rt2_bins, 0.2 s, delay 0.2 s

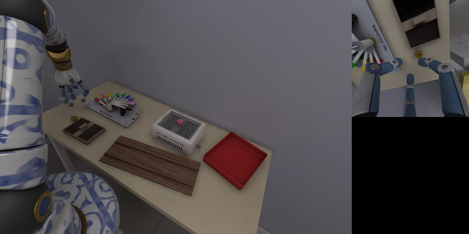R 301 473 856, 1 0 -100, -85 52 -1, 40, tips 0 -28 147, 24 14 146, -24 14 147. Base. Camera 150 -260 1323, 57 52 -64, 72 -69 9

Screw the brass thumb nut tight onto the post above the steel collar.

0 126 129 110 127 128 142 184 128 128 128 128 128 128 128 128 128 128 128 128
